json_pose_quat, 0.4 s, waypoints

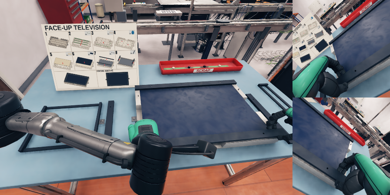R 304 -473 57, 5 0 -100, 100 -1 5, 21, tips 15 29 124, 24 64 125, 6 65 125, -10 42 56, -22 42 51. L 306 -41 57, 5 -1 -100, -100 0 -5, 21, tips 15 -28 124, 24 -64 125, 6 -64 125, -11 -42 56, -22 -42 51. Base. Head -6 40. Camera 131 -9 445, 69 -8 -72, -10 -99 1
{"right": {"position": [0.304, -0.473, 0.057], "rotation": [0.019, 0.710, 0.704, 0.018], "gripper": 0.021, "thumb": [0.015, 0.029, 0.124], "index": [0.024, 0.064, 0.125], "middle": [0.006, 0.065, 0.125], "ring": [-0.010, 0.042, 0.056], "little": [-0.022, 0.042, 0.051]}, "left": {"position": [0.306, -0.041, 0.057], "rotation": [0.016, -0.708, 0.706, -0.021], "gripper": 0.021, "thumb": [0.015, -0.028, 0.124], "index": [0.024, -0.064, 0.125], "middle": [0.006, -0.064, 0.125], "ring": [-0.011, -0.042, 0.056], "little": [-0.022, -0.042, 0.051]}, "base": [0.000, 0.000, 0.000], "head": [-0.106, 0.694]}

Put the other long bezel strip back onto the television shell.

{"right": {"position": [0.304, -0.474, 0.052], "rotation": [0.020, 0.710, 0.704, 0.018], "gripper": 0.006, "thumb": [0.016, 0.044, 0.119], "index": [0.022, 0.055, 0.122], "middle": [0.005, 0.057, 0.122], "ring": [-0.011, 0.043, 0.056], "little": [-0.021, 0.041, 0.052]}, "left": {"position": [0.307, -0.040, 0.052], "rotation": [0.015, -0.708, 0.706, -0.021], "gripper": 0.007, "thumb": [0.016, -0.044, 0.120], "index": [0.023, -0.056, 0.123], "middle": [0.005, -0.056, 0.122], "little": [-0.021, -0.041, 0.051]}, "head": [-0.104, 0.691]}
